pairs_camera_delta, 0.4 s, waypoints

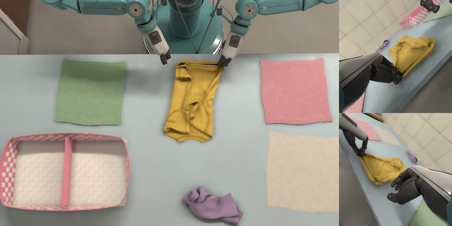R -24 -218 1250, 8 20 98, 42 88 -21, 20, tips 15 29 124, 21 64 125, 4 65 125. L 201 -197 1323, -16 40 90, 20 -88 43, 0, tips 16 -44 125, 23 -55 127, 5 -39 121. Base. Camera 2042, 0 -23 -97

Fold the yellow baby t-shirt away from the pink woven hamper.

R: position x=+0 y=+0 z=+0 grip=-1 thumb thumb_x=+0 thumb_y=+0 thumb_z=+0 index index_x=+0 index_y=+1 index_z=+0 | L: position x=+0 y=+5 z=-2 rotation rx=-0.1 ry=-0.1 rz=+0.0 thumb thumb_x=+3 thumb_y=-33 thumb_z=-17 index index_x=-5 index_y=+26 index_z=-12 middle middle_x=+0 middle_y=+2 middle_z=-2 | base forward=-4 left=+0 turn_left=+0.0
